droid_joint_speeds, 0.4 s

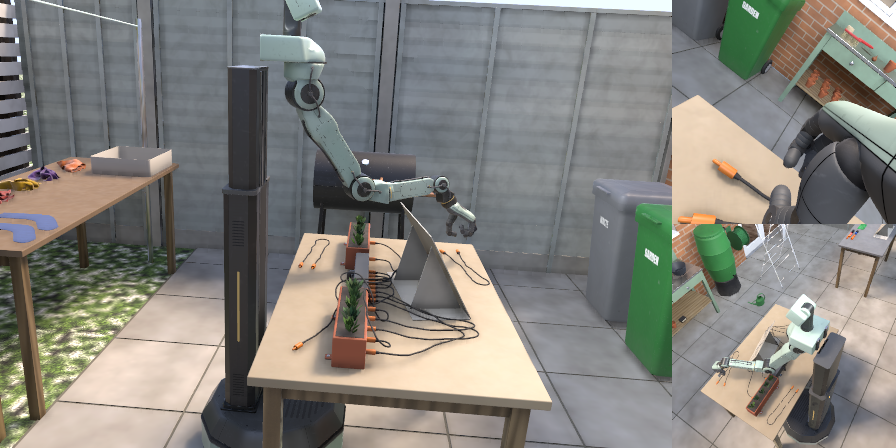R joints -25 28 68 -10 -61 23, 711 288 91, -1 5 -100, 99 10 -1, 13, tips 23 34 128, 24 79 131, 8 53 90, -13 48 80. Torso joints 749. Base. Camera 342 -1944 803, -6 95 -30, 100 8 5

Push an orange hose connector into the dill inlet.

[-0.03, 0.15, -0.64, -0.03, 0.58, 0.22, 0.89, 0.000, 0.000, 0.000, 0.000, 0.000, 0.000, 0.000, 0.000, 0.000, 0.000, 0.000, 0.000, 0.000, 0.000, 0.000, 0.000]
